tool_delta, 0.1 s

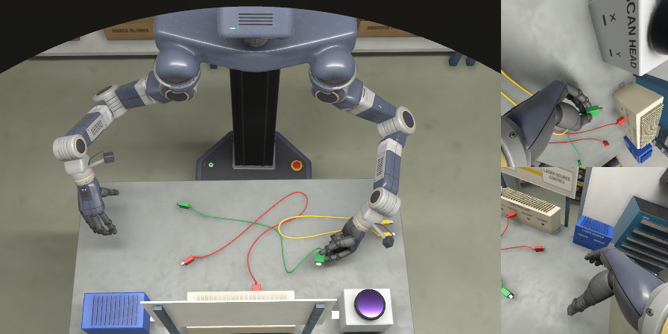R -392 1718 607, 37 93 0, -1 0 -100, 96, tips 15 -12 123, 21 106 124, 4 106 125, -13 107 122, -28 104 102. L 215 1783 501, -92 19 -35, -26 -95 17, 7, tips 15 -36 125, 24 -58 126, 6 -57 126, -10 -42 56, -22 -42 51. Base. Camera 1866, 0 92 40, 100 0 0

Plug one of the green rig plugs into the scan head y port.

R500500500 L522488470498510485493t502481493i498509497m500509496r500500500l500500500 B500500500
